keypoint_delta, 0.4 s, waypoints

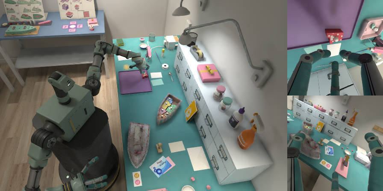R -178 1029 353, 88 7 48, 47 12 -88, 142, tips 0 -82 147, 71 41 147, -71 41 147. L 49 1182 1315, 31 87 38, -65 -10 76, 25, tips 0 21 146, 18 -10 147, -18 -10 147. Base. Camera 1304, 3 76 65, 100 -3 0

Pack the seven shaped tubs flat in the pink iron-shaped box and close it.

R500500500 L537533572429535423435527411t500503500i503498500m497498500 B500500500
